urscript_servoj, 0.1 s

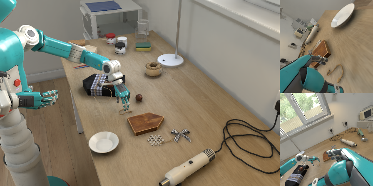R joints 40 54 -13 118 -75 59 -120, 333 -86 280, -25 93 -26, 96 22 -14, 63, tips 10 -8 81, 14 69 82, 3 70 83, -8 70 80, -19 69 68. L joints 42 50 -37 80 -111 53 161, 420 228 37, 1 -1 -100, -87 50 -2, 56, tips 9 2 83, 16 -65 83, 4 -64 83, -7 -27 43, -14 -26 39. Torso joints 302. Camera 853 -563 708, -33 76 -56, 92 40 -1
servoj([0.7049, 0.9391, -0.2268, 2.0678, -1.3072, 1.0306, -2.0954]) # right
rq_move(0) # right
set_thumb([0.010, -0.008, 0.081]) # right
set_index([0.014, 0.069, 0.082]) # right
set_middle([0.003, 0.070, 0.083]) # right
set_ring([-0.008, 0.070, 0.080]) # right
set_little([-0.019, 0.069, 0.068]) # right
servoj([0.7315, 0.8678, -0.6518, 1.3974, -1.9290, 0.9277, 2.8081]) # left
rq_move(28) # left
set_thumb([0.009, 0.002, 0.083]) # left
set_index([0.016, -0.065, 0.083]) # left
set_middle([0.004, -0.064, 0.083]) # left
set_ring([-0.007, -0.027, 0.043]) # left
set_little([-0.014, -0.026, 0.039]) # left
set_torso([0.302])

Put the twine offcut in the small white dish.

servoj([0.7241, 0.8351, -0.6622, 1.3343, -1.9250, 0.9023, 2.7591]) # left
set_thumb([0.009, 0.002, 0.082]) # left
set_little([-0.013, -0.026, 0.039]) # left
